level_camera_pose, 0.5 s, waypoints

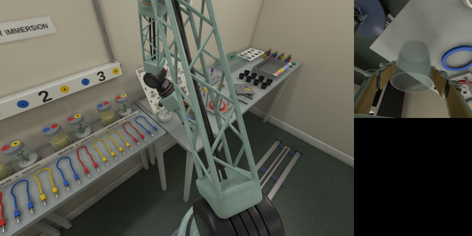R 91 657 649, 57 82 -6, 11 0 99, 99. Base. Camera 738, 0 69 72, 100 0 0
R523664412557582494511500599099 B500500500

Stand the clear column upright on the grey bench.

R523665412557582494511500599130
